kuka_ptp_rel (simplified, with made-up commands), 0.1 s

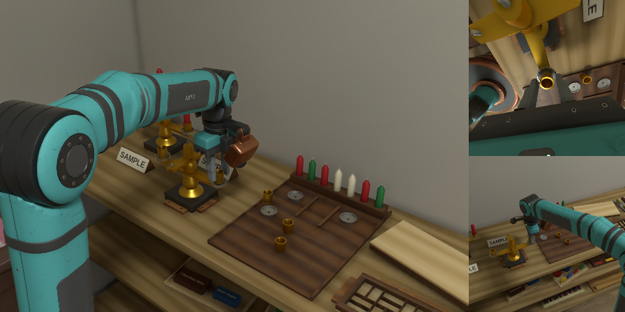R joints -23 2 106 0 72 112, 613 238 122, 0 0 -100, 100 2 0, 35. Camera -79 -537 782, 60 62 -51, 71 -70 -2

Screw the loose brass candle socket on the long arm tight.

PTP_REL {A1 0.00, A2 0.05, A3 -0.05, A4 -0.03, A5 0.11, A6 -12.00}
